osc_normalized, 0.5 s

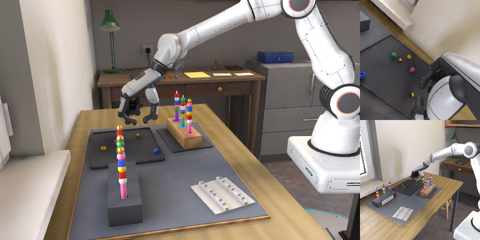R 744 -23 60, -1 0 -100, 95 31 -1, 7, tips 24 46 154, 25 87 157, 9 61 105, -14 58 94, -30 56 84. Base. Camera 623 981 427, -2 -94 -33, -100 2 0

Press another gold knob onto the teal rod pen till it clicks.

[0.049, -0.022, -0.080, 0.000, 0.000, 0.000, 0.90, 0.000, 0.000, 0.000, 0.000, 0.000, 0.000, 0.000, 0.000, 0.000, 0.000, 0.000, 0.000, 0.000, 0.000, 0.000, 0.000, 0.000, 0.000]
